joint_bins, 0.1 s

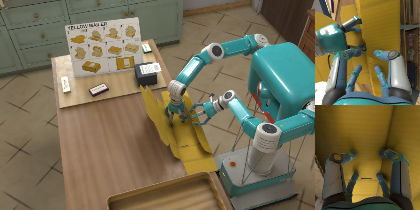R joints 110 16 -109 38 -52 80 -96, 602 -56 15, 1 0 -100, 69 -72 1, 70, tips 0 -42 123, 43 0 123, 0 42 123, -41 0 123. L joints 101 40 -85 115 -137 70 -45, 526 9 71, 75 -27 -61, -65 -52 -56, 44, tips 0 28 123, 28 0 123, 0 -29 123, -34 0 124. Torso joints 324. Base. Camera 986 1001 1329, -18 -66 -73, -96 28 -2

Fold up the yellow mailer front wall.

128 128 128 128 128 128 128 145 128 128 128 128 128 128 128 128 128 128 128 128 128 128 128 128 128 128 128 90 128 128 128 128 128 128 128 128 128 129 128 128 128 128 128 128
